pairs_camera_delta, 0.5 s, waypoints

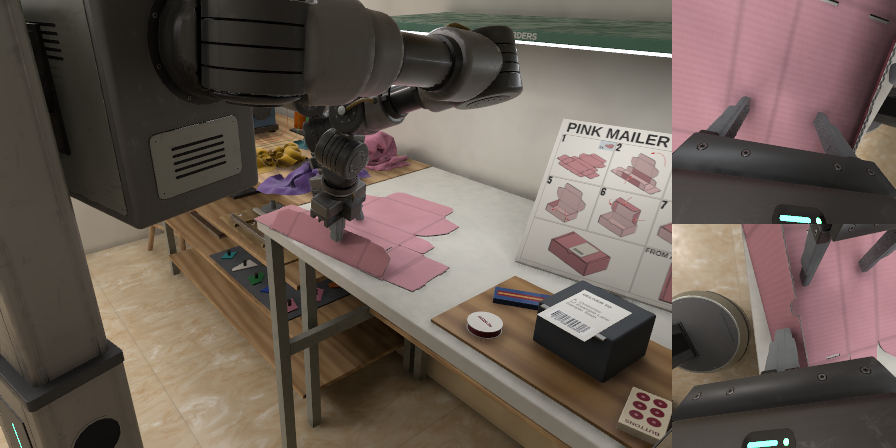R 1 21 1079, -4 71 71, 68 -49 54, 0. L 21 -5 1209, 24 95 21, -68 32 -66, 90. Base. Camera 526, -2 -91 -42

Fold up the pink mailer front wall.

R: position x=+11 y=+25 z=-69 rotation rx=+1.8 ry=+0.8 rz=-2.0 | L: position x=-1 y=+10 z=+4 rotation rx=+0.1 ry=+0.1 rz=+0.4 grip=+1 | base forward=+0 left=+0 turn_left=+0.0
